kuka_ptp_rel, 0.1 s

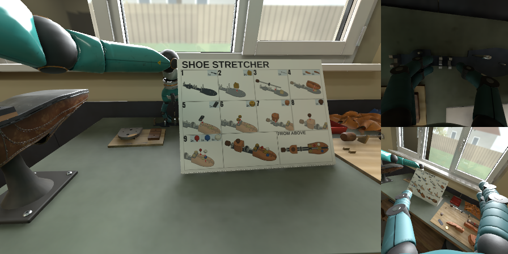R joints 42 59 34 84 -58 90 -151, 478 -389 449, 42 90 -7, 86 -38 34, 126, tips 0 -75 146, 12 74 147, -12 74 147. L joints 60 60 -39 61 -119 74 -38, 614 483 36, 26 14 -96, 66 -75 7, 45, tips 0 32 145, 12 -30 147, -12 -30 147. Torso joints 459. Base. Head 39 24. Camera 179 58 259, 71 57 -41, 62 -78 0

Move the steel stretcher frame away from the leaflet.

L: PTP_REL {A1 0.00, A2 -0.28, A3 -0.10, A4 -0.48, A5 -0.08, A6 -0.32, A7 -0.18}
L: GRIP(44.1)
